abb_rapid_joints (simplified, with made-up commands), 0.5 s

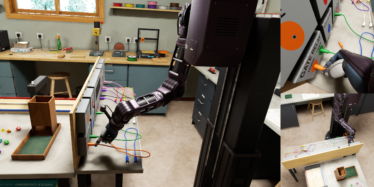R joints 4 1 -32 82 -23 -67 150, 452 -30 77, 61 42 -67, -1 -84 -53, 0, tips 12 33 104, 15 47 106, 6 38 54, -9 35 48, -19 35 43. Torso joints 871. Base. Camera 359 706 611, -10 -92 -38, -100 8 6
MoveAbsJ [4.2,0.6,-31.9,81.5,-23.0,-66.8,150.4], v10, fine, tool0;
g_MoveTo 0.0;
Set_thumb [12.2,33.3,104.4];
Set_index [14.5,47.3,106.3];
Set_middle [5.7,37.8,53.6];
Set_ring [-8.6,35.0,47.6];
Set_little [-18.6,35.0,43.2];
Set_torso [871.2];
Set_base [0.0,0.0,0.0];

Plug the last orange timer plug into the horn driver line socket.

MoveAbsJ [-0.5,4.5,-30.5,93.1,-21.0,-71.3,146.9], v100, fine, tool0;
g_MoveTo 11.8;
Set_thumb [12.5,22.6,104.4];
Set_index [12.8,56.2,105.1];
Set_middle [4.7,36.8,61.6];
Set_ring [-8.6,34.0,54.0];
Set_little [-18.4,33.7,47.5];
Set_base [0.1,0.0,0.0];
